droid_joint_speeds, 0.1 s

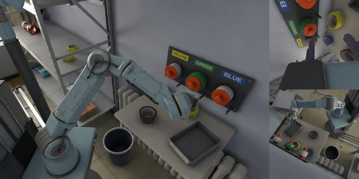R joints -43 41 -72 96 76 98 -53, 664 133 254, 55 71 -44, -15 -43 -89, 72. Torso joints 434. Base. Camera 419 -417 746, -1 77 -63, 100 2 1

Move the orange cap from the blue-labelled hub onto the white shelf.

[0.07, 0.05, 0.06, -0.06, 0.08, 0.00, -0.03, 0.00, -0.001, 0.000, 0.000, 0.00]
